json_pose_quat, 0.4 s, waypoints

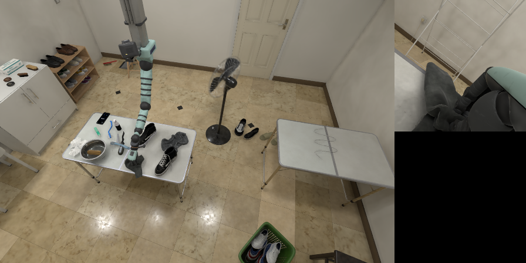R 682 44 29, 21 1 -98, 98 3 21, 4, tips 15 37 125, 21 55 126, 5 56 125, -12 43 56, -28 40 51. Base. Camera 1321 748 1563, -59 -12 -80, -22 98 1
{"arm": {"position": [0.682, 0.044, 0.029], "rotation": [0.073, 0.693, 0.713, 0.078], "gripper": 0.004, "thumb": [0.015, 0.037, 0.125], "index": [0.021, 0.055, 0.126], "middle": [0.005, 0.056, 0.125], "ring": [-0.012, 0.043, 0.056], "little": [-0.028, 0.040, 0.051]}, "base": [0.000, 0.000, 0.000]}

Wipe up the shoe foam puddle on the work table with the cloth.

{"arm": {"position": [0.668, 0.031, 0.027], "rotation": [0.073, 0.693, 0.713, 0.076], "gripper": 0.000, "thumb": [0.019, 0.072, 0.106], "index": [0.019, 0.035, 0.117], "middle": [0.005, 0.040, 0.116], "ring": [-0.012, 0.042, 0.056], "little": [-0.027, 0.040, 0.051]}}
